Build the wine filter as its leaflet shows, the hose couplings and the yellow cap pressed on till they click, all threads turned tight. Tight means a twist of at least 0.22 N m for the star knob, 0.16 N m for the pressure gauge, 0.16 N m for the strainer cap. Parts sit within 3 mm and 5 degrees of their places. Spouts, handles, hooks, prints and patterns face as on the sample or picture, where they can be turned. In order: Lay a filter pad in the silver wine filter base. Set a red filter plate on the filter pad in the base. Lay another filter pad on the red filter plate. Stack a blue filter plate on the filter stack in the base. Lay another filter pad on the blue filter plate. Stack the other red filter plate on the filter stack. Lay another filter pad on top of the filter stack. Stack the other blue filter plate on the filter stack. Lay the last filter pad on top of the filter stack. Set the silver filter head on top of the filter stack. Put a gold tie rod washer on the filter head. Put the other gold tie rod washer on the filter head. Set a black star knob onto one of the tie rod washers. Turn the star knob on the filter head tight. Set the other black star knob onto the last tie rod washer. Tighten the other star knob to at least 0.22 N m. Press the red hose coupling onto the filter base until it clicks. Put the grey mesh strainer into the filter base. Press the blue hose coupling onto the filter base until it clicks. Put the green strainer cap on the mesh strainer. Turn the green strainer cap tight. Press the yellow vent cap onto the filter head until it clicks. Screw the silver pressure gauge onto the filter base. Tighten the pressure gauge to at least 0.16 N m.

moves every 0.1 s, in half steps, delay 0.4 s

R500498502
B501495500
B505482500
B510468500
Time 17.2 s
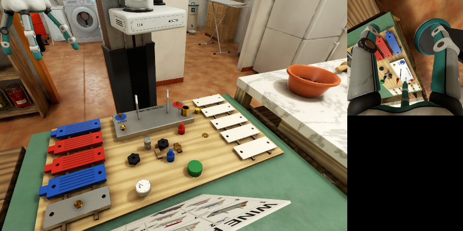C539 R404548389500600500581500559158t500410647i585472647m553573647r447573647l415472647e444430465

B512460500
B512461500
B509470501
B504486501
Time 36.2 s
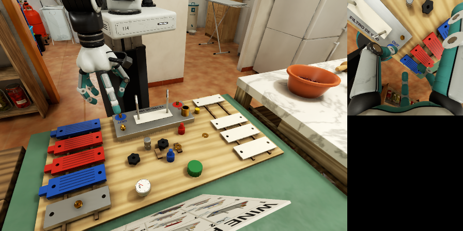C539 R449578367501600499401501486065t500459647i612463629m523533647r476532647l387463629e447436432

R449554474500580500500
R451554476500574502500
R459546482500562502500
R469536487500546500500
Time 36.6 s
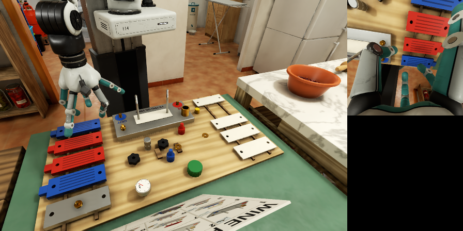C539 R436589361501600499412501547065t500459647i612463629m523533647r476532647l387463629e442444421

R482522493498528500500
R492510496498512502500
R498500500500504502500
hold
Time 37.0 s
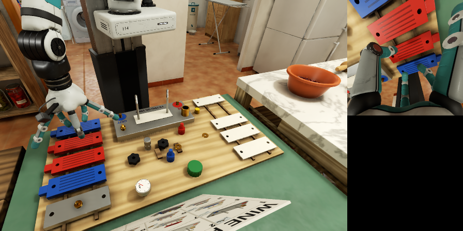C539 R426601355500600500450500587065t500459647i612463629m523533647r476532647l387463629e436454412

hold
hold
hold
R502498504
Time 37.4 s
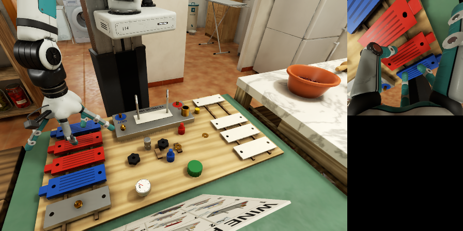C539 R423605354500600500462500593065t500459647i612463629m523533647r476532647l387463629e434457409

hold
R502498504
hold
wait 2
R500506502
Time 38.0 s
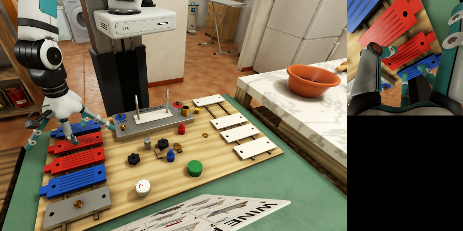C539 R424605354500600500462500593065t500459647i612463629m523533647r476532647l387463629e434457410

R500516502
R498532502
R498542502498500500500
R500536502
R500520502
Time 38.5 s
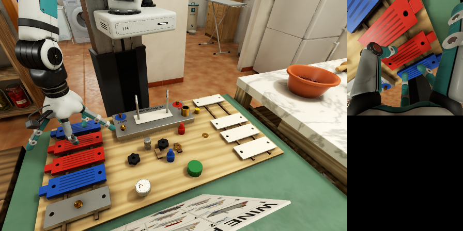C539 R424605354500600500462500593065t500459647i612463629m523533647r476532647l387463629e434458409

R500508502
hold
hold
hold
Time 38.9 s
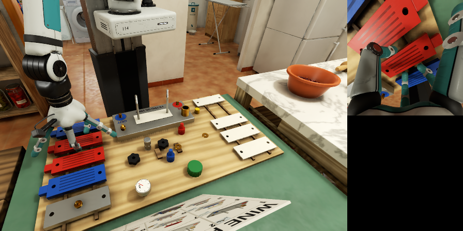C539 R424613354500600500462500593065t500459647i612463629m523533647r476532647l387463629e433463405

Rt500503500m498496500r502497500
Rt500505500m497495500r503496500
Rt500505500m497495500r503496500
Rt500501500m499498500r503496500
Rt500505498i500500501m497496498r503497498l501501501
Rt500514495i495502504m493490495r506491496l505502505
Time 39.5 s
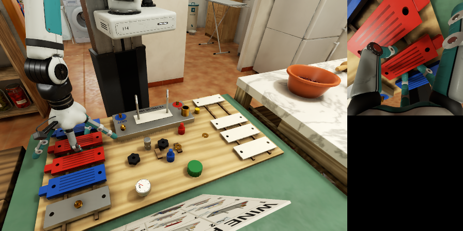C539 R424615354500600500462500593063t500460647i612463629m523532647r476532647l387463629e433464405

Rt500522491i494502505m489484492r510486493l506502505
Rt500522490i492502507m489484492r510485493l506502505
R500494502t500522490i495501504m490483493r510484493l506502505
R500490502i497501502m491483493r508484493l506502505
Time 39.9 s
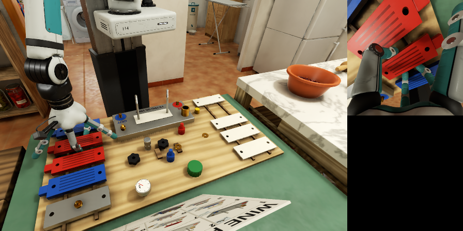C539 R424614354500600500462500593056t500463647i613463629m521529647r479529646l388464630e433464405

R502478504500498500500t500521491l506502504
R504460506500494500500i498501501r508483493l506502504
R514444511500478500500i496501502m492482493l506502504
R533432519500450500500i495502503r507483493l506502504
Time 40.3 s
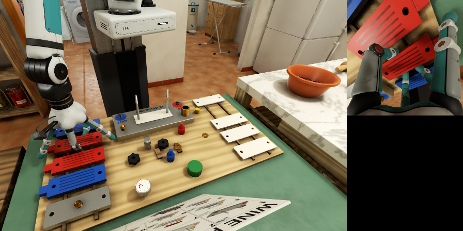C539 R424614354500600500462500593053t500465646i603466638m519529646r481529646l395466636e433464405

R549432526500428500500i494502503m493482493
R555440532500418500500i494502503
R555450534500414500500
R555454532500414500500i495502502
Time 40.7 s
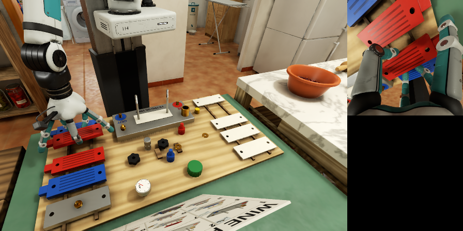C539 R426605355500600500450500587053t500464646i598468641m519528646r481528646l403468641e435458409

R557458532500414498500
R557462534500412498500
R555466534498412500500
R555466532498414500500m494481492r506482493
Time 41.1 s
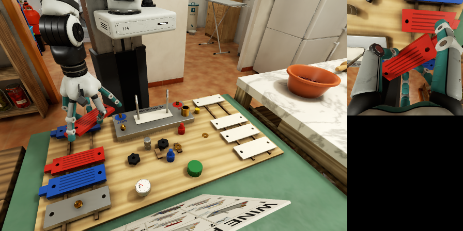C539 R438593362500600499409500541053t500464646i592470644m519528646r481528646l406469643e442447418

R557468532500414500500
R557472532500412502500
R555474532500412502500
R555476532500414500500
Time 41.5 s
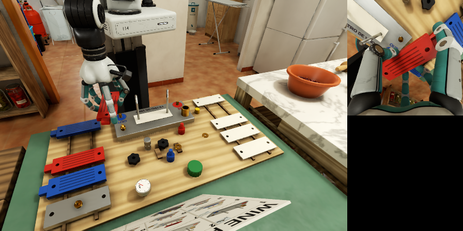C539 R451585369500600498403500475053t500464646i589471645m519528646r481528646l406470643e448439427

R555480532500414500500
R555482532498414500500m494482493r505482493
R555488532498414500500
R553494530500416500500
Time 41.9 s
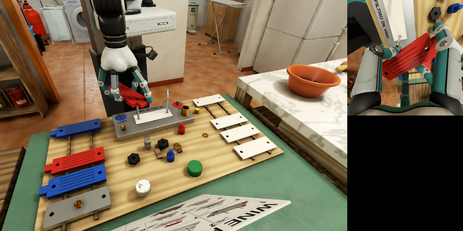C539 R464579375500600498439498420053t500464646i589471645m519528646r481528646l406470643e453435435

R545506526500428502500
R535518521500444500500m495481493r504482493
R523520513500464500500
R508516508500484500500
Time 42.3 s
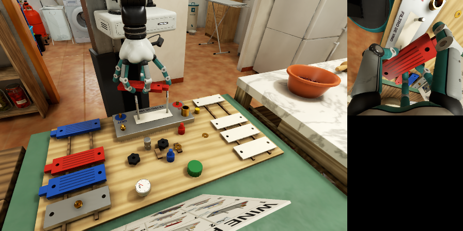C539 R476576382501600497501497400053t500464646i589471645m519528646r480528646l406470643e457432442

R500508502
R498502500500500498500
Rm497481493
hold
